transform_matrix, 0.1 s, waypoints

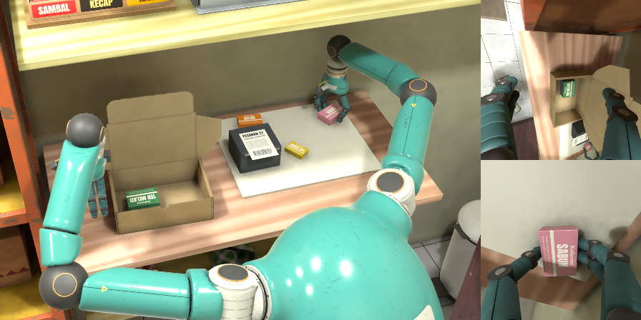R 559 -514 897, 0 -1 -100, 99 12 0, 49, tips 0 -35 146, 12 30 147, -12 31 147. L 505 306 1102, 33 -15 -93, 85 -37 37, 126, tips 0 75 145, 12 -74 147, -12 -74 147. Base. Camera -589 774 2194, 58 -47 -66, -61 -79 2
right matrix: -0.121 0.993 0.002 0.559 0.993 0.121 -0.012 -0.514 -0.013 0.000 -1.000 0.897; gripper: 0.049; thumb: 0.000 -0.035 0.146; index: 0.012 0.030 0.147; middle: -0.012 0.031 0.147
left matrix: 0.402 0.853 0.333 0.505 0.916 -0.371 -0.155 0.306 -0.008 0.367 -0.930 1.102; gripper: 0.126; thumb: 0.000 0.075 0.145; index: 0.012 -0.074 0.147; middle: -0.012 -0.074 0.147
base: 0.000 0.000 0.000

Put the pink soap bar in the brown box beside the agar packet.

right matrix: -0.121 0.993 0.000 0.559 0.993 0.121 -0.013 -0.514 -0.013 -0.002 -1.000 0.896; gripper: 0.033; thumb: 0.000 -0.030 0.145; index: 0.012 0.028 0.146; middle: -0.012 0.027 0.146
left matrix: 0.414 0.850 0.327 0.505 0.910 -0.385 -0.151 0.305 -0.002 0.360 -0.933 1.102
base: 0.000 0.000 0.001
